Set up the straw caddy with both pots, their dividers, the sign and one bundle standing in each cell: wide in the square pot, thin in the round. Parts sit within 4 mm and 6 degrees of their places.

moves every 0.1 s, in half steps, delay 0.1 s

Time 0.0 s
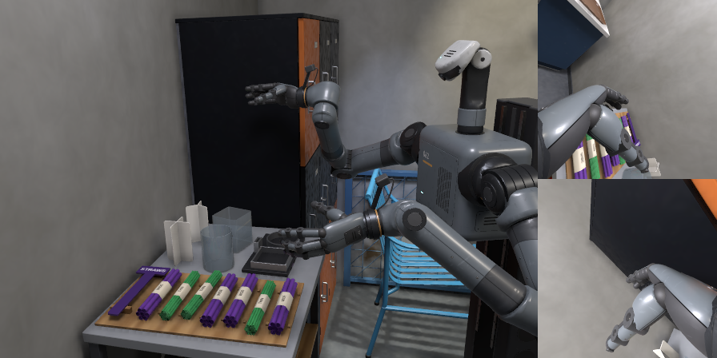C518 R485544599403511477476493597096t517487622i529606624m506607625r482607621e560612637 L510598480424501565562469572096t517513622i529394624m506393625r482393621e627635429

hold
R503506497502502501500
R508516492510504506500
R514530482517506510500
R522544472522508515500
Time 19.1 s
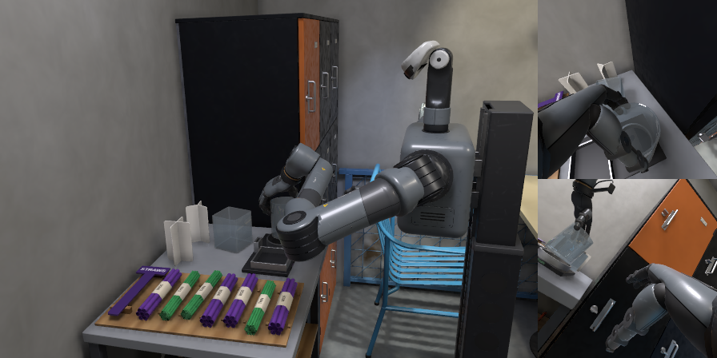C518 R568651629425562524442421521096t517487622i529606623m506607625r482607621e644577666 L502630591520591536595491472088t517513621i528408626m506409626r484416621e509605478

L485500504495502497500
L481504505494500500500
L490512503
L499514502
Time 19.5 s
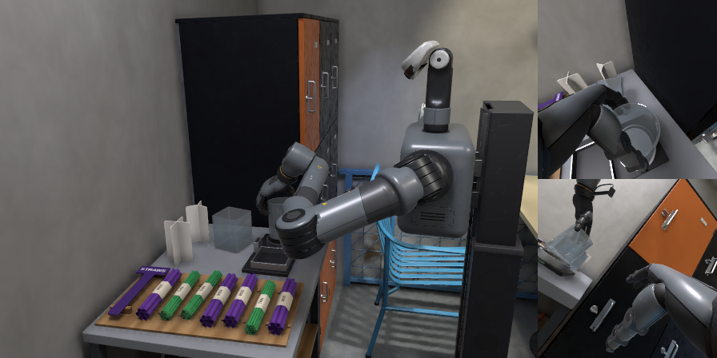C518 R568651629425562524442421521096t517487622i529606623m506607625r482607621e644577666 L500630592521592533595489471088t517513621i528408626m506409626r484416621e509604479

L501508504
L500506500506500500500
L501516489515500502500
L503522481517500502500
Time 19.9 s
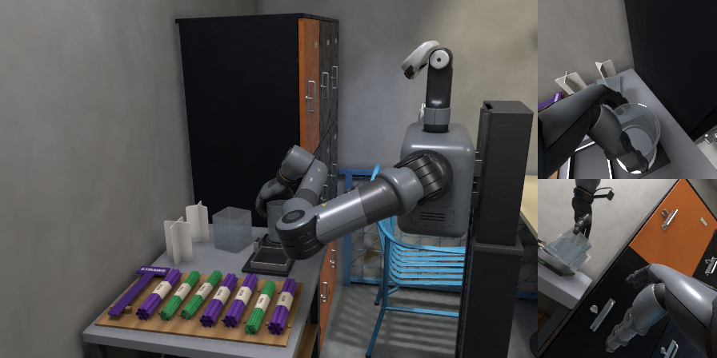C518 R568651629425562524442421521096t517487622i529606623m506607625r482607621e644577666 L499633592520592534595490471088t517513621i528408626m506409626r484416621e509606479

L505524480515500502500
L503518487511500501500
hold
hold
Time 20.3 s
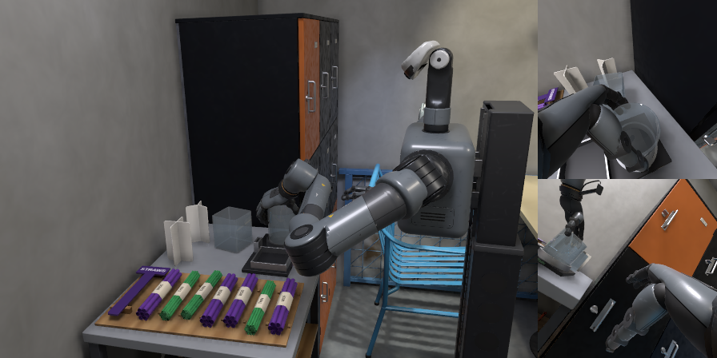C518 R568651629425562524442421521096t517487622i529606623m506607625r482607621e644577666 L500637589519588544595495471088t517513621i528408626m506409626r484416621e514610471

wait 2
L500504500t499495501i500504500m500510499
Lt500500501i500501500m500501500
L500504500t500501499i500499500m500499500r500499500
Lt500501499i500498500m500499500r500498500
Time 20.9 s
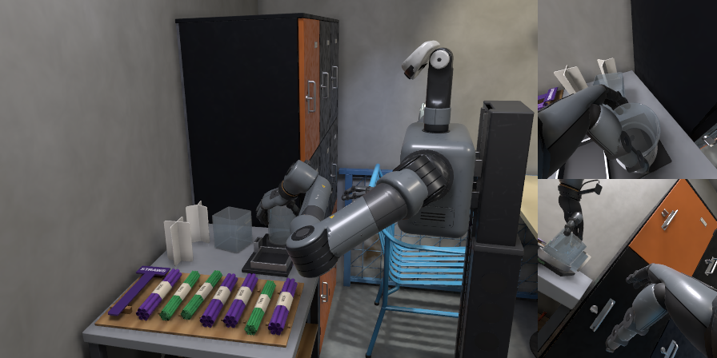C518 R568651629425562524442421521096t517487622i529606623m506607625r482607621e644577666 L500637589519588544595495471092t517516620i528408626m506409626r484416621e514611470

Lt500500499i500498500m500498500r500497500
Lt500502498i500497500m500497500r500496500
Lm500497500
Li500495500m500495500r500495500
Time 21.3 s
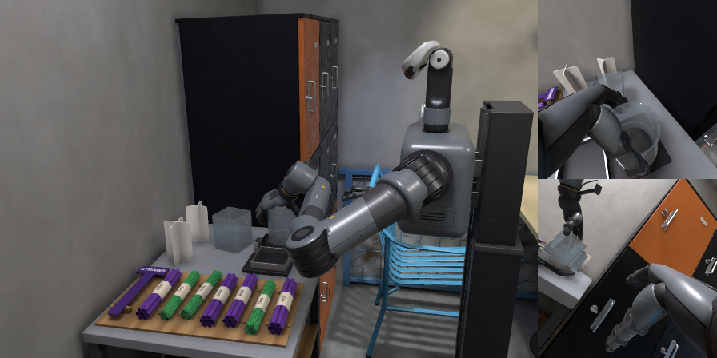C518 R568651629425562524442421521096t517487622i529606623m506607625r482607621e644577666 L500638589519588544595494471096t517517619i528404626m506406626r484412621e514611470

Lt500500501i501492499m500490500r499491500
Lt500499501i501493498m500489499r499489500
L500496500t500502499i501491496m500488497r498484498
L500476500t500501500r499487498
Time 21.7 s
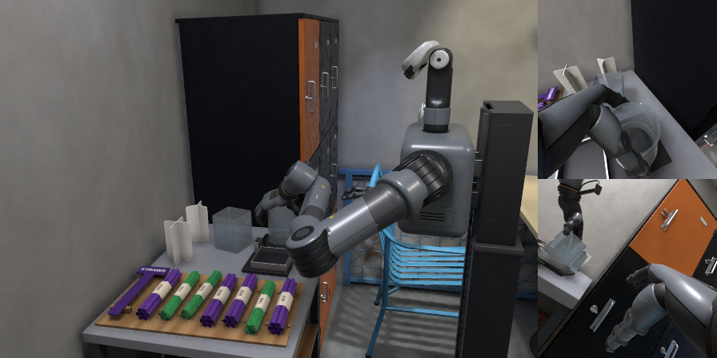C518 R568651629425562524442421521096t517487622i529606623m506607625r482607621e644577666 L500638589519588544595494471096t517517619i529398625m506395625r483402621e514611470

L498454501t500500501r499489498
L484444502500502500500e485466504
L467450507500506500500
L437466512502514501500
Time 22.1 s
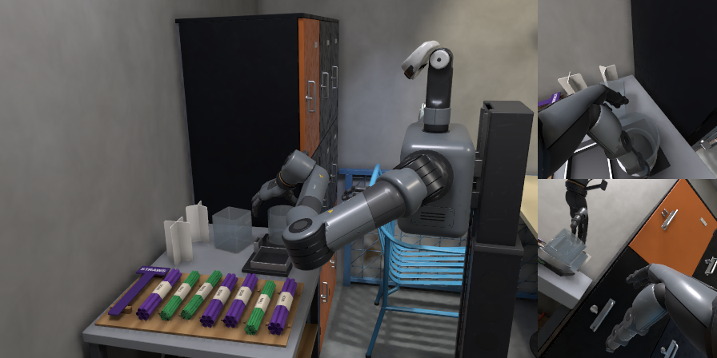C518 R568651629425562524442421521096t517487622i529606623m506607625r482607621e644577666 L498628590519588544595495469096t517518620i529394624m506389623r482389619e512607471

L413484516502518501500
L399492518502520499500
L400494520502520499500
L402496520504520501500
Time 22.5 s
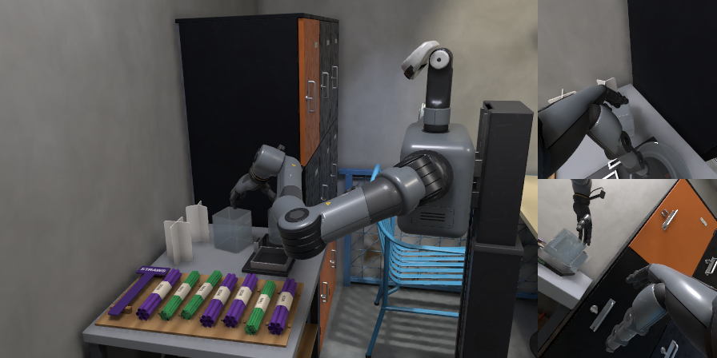C518 R568651629425562525442421521096t517487622i529606623m506607625r482607621e644577666 L480625593525587542590495457096t517517620i529394624m506389623r482389619e510602474

L409500517504518501500
L431512514502512501500e490492532
L457522509501508502500e495496520
L480518503
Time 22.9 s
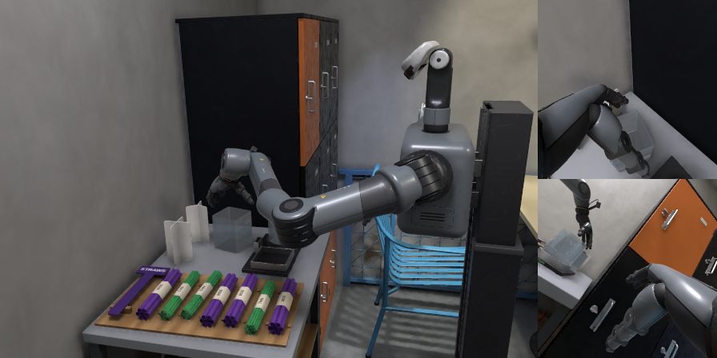C518 R568651629425562525442421521096t517487622i529606623m506607625r482607621e644577666 L463626597530586540584496446096t517517620i529394624m506389623r482389619e507599481

hold
hold
hold
hold
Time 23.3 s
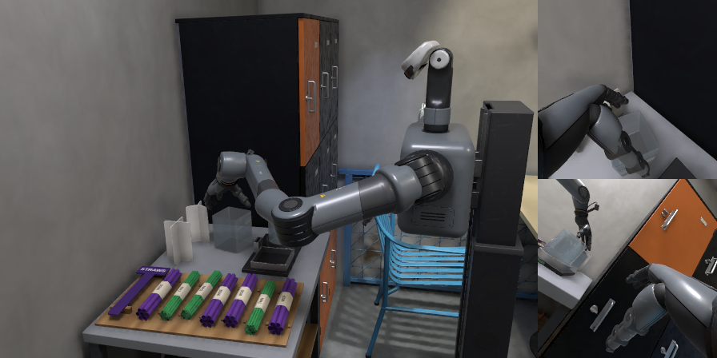C518 R568651629425562524442421521096t517487622i529606623m506607625r482607621e644577666 L462628597530587540584496445096t517517620i529394624m506389623r482389619e506599483

L499522498
L499542498502498501500
L501550498
L502546499
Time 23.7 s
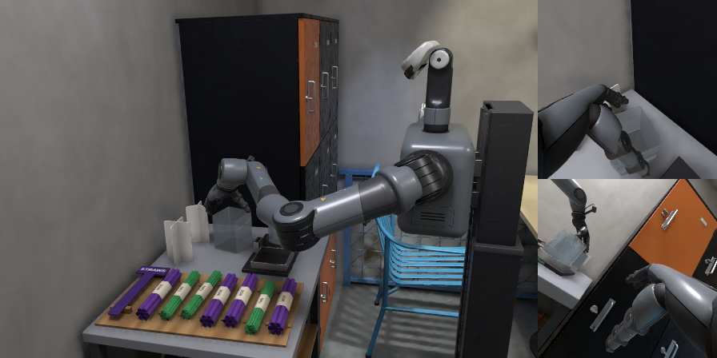C518 R568651629425562524442421521096t517487622i529606623m506607625r482607621e644577666 L461633596529586541584497446096t517517620i529394624m506389623r482389619e507601482

L500542500
L500534500
L502520499i501495497
Li501494497
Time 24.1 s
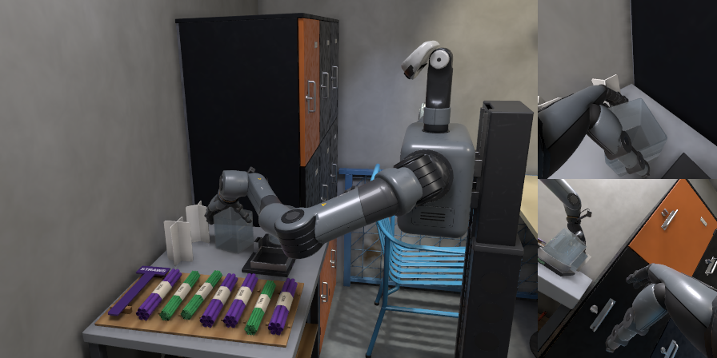C518 R568651629425562524442421521096t517487622i529606623m506607625r482607621e644577666 L462642596529586541584497446096t517518620i529393623m506389623r482389619e509606482

Lt500499500i501494496
Li501494496
Lt500497501i500501500m500503502r500503502
Lt500499500i500502501m500506502r501505502
Li500502501r501506502
Lm500506500r501506501
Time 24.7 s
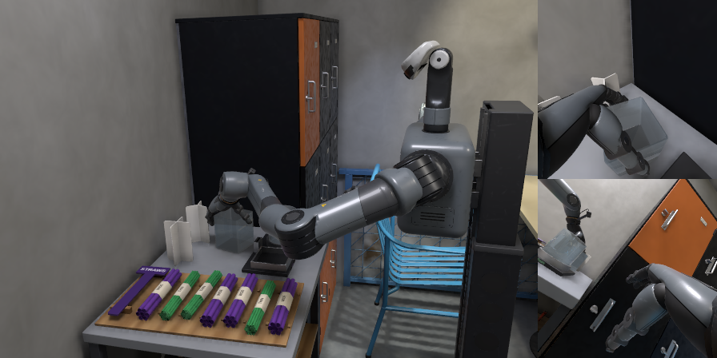C518 R568651629425562524442421521096t517487622i529606623m506607625r482607621e644577666 L462642596529586541584497446096t517517620i529393623m506392624r482391620e509606482

Lt500501500m500505500r500505500
Lm500505500r500505500
Lm500505500r500505500
Li500501500m500505500r500505500
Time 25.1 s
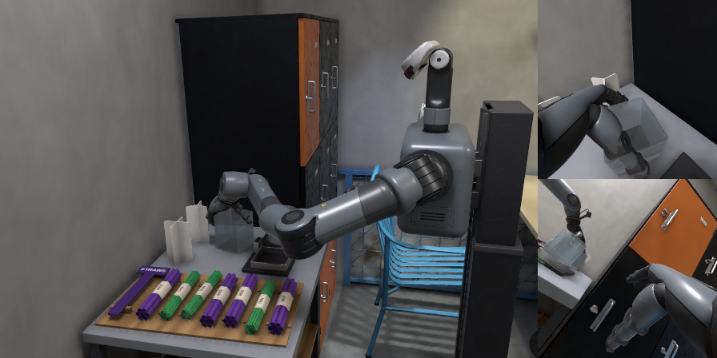C518 R568651629425562524442421521096t517487622i529606623m506607625r482607621e644577666 L462642596529586541584497446096t517517620i529393623m506398625r482398621e509606482

Lm500505500r500505500
Lm500501500r500505500
Lt500492502i500502501m500501500r500501500
Lt500485504i500506502m500503500
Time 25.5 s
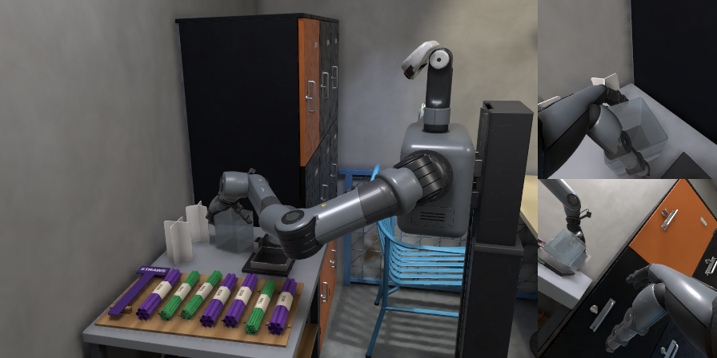C518 R568651629425562524442421521096t517487622i529606623m506607625r482607621e644577666 L462642596529586541584497446096t517518619i529394623m506403624r483403621e509606482

L499496498t500481505i499509503m500505501r500501500
L498476494500498500500t500486503m500507500r500505501
L500452485t500486504i500509502m500509500r500506501
L508440459498494499500
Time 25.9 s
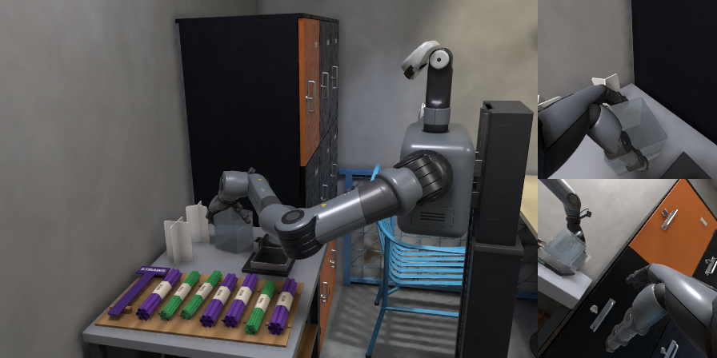C518 R568651629425562524442421521096t517487622i529606623m506607625r482607621e644577666 L461640596529586541585497447096t517512621i529396624m506402625r483402621e509605481

L517440429497490497500e509464433
L529444414497488497500i500505502m500508500
L539446413495488497500
L551450418495486497500
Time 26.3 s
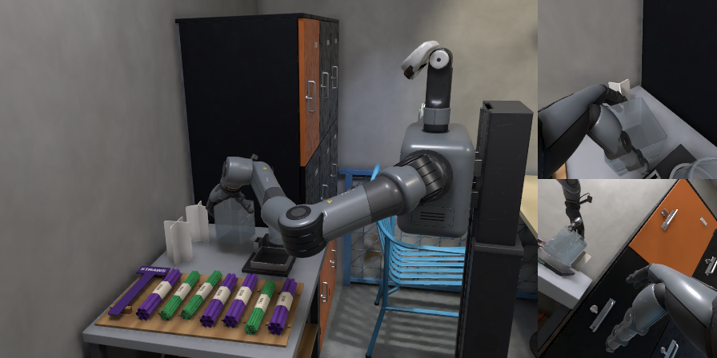C518 R568651629425562524442421521096t517487622i529606623m506607625r482607621e644577666 L465628583527587542588495452096t517515621i529398625m506402625r483403621e511599469

L564454428495486497500
L576464437495488497500
L584478443495488497500
L583512455495488497500
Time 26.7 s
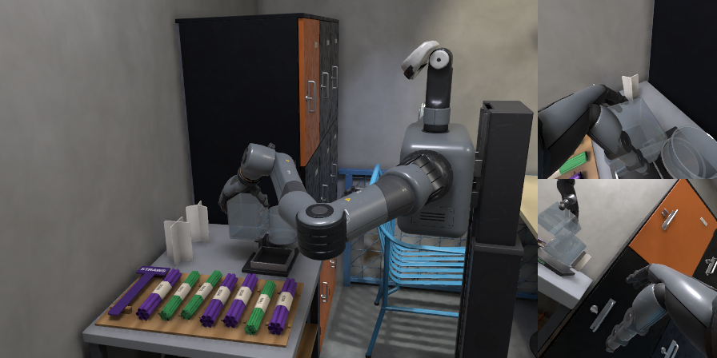C518 R568651629425562524442421521096t517487622i529606623m506607625r482607621e644577666 L477618568524588542592493462096t517515621i529396624m506402625r483403621e518592453

L575544470495488497500
L548560487497492497500
L520560497498496499500
L504538501
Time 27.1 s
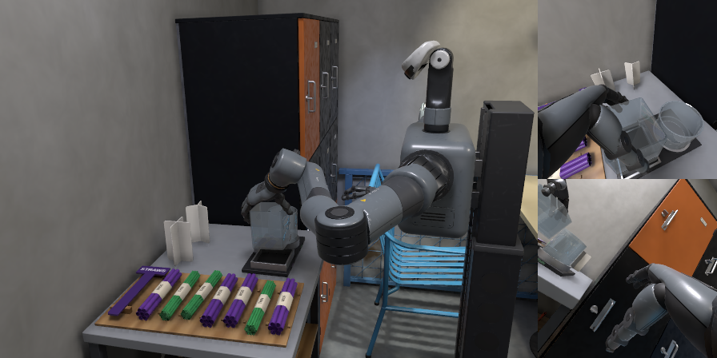C518 R568651629425562524442421521096t517487622i529606623m506607625r482607621e644577666 L492625561521589541595491470096t517515621i529396624m506402625r483403621e526591444

L500514500499500498500e499498502
hold
hold
hold
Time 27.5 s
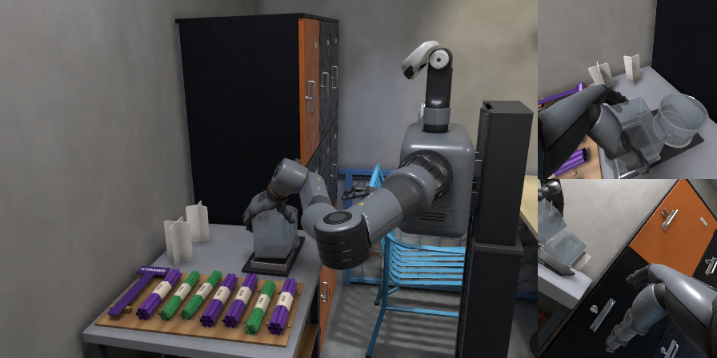C518 R568651629425562524442421521096t517487622i529606623m506607625r482607621e644577666 L493630561522589541595490471096t517515621i529396624m506402625r483403621e526593445

hold
L498500499502498501500
L498500499503496503500
L498508499503496503500
L500516500
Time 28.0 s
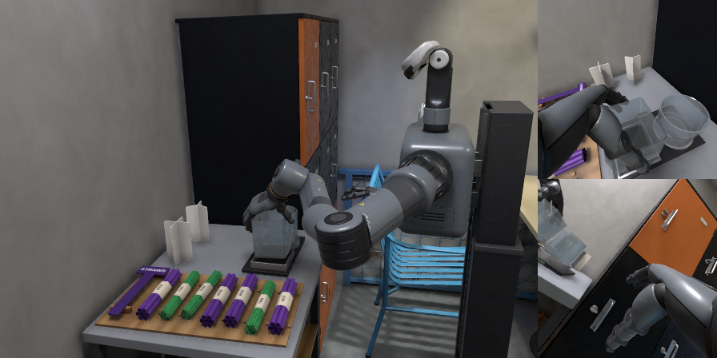C518 R568651629425562524442421521096t517487622i529606623m506607625r482607621e644577666 L492630561520588542596492472096t517515621i529396624m506402625r483403621e526593444

L497512505
L494506510
L499510502505500503500
L504520493512500507500
